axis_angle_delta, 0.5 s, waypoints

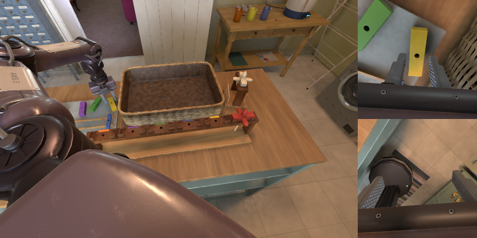R 495 -364 1176, 0 0 -100, 0 -100 0, 110. L 353 669 935, 0 0 -100, 90 -43 0, 36. Base. Head 36 54. Camera 116 47 1543, 47 35 -81, 59 -80 0

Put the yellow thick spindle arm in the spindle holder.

right position: 0.0 0.0 0.0
left position: 0.0 0.1 -2.8; gripper: 4.0
base: 0.0 0.0 0.0
